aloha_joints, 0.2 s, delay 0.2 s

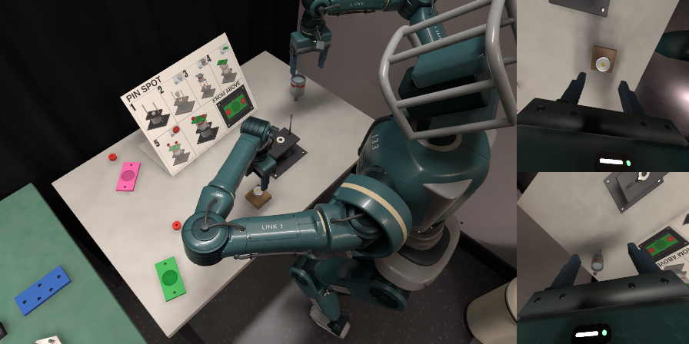R joints 117 39 -100 96 -68 95 -95, 457 -167 1056, -1 1 -100, 47 88 0, 86. L joints 98 52 -97 125 -86 87 -25, 366 186 922, 0 1 -100, -99 13 0, 60. Torso joints 344. Base. Camera 1 602 1767, 37 -43 -83, -76 -65 0
[1.714, 0.912, -1.696, 2.174, -1.508, 1.525, -0.445, 0.54, 2.045, 0.673, -1.751, 1.675, -1.183, 1.653, -1.664, 0.78, 0.344, 0.000, 0.000, 0.000]

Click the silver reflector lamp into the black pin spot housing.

[1.628, 0.891, -1.741, 2.181, -1.620, 1.452, -0.393, 0.54, 1.922, 0.730, -1.829, 1.529, -1.306, 1.566, -1.647, 0.78, 0.344, 0.000, 0.000, 0.000]
